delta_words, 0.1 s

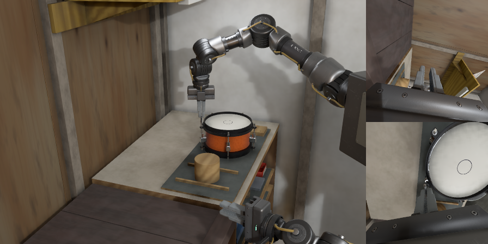R 57 636 1575, 0 100 0, 100 0 -3, 4. L 92 631 889, -78 2 63, -1 -100 1, 14. Camera 821, -1 39 92, 100 3 0

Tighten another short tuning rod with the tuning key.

R down 2 tipaway 0 close 3 L right 0
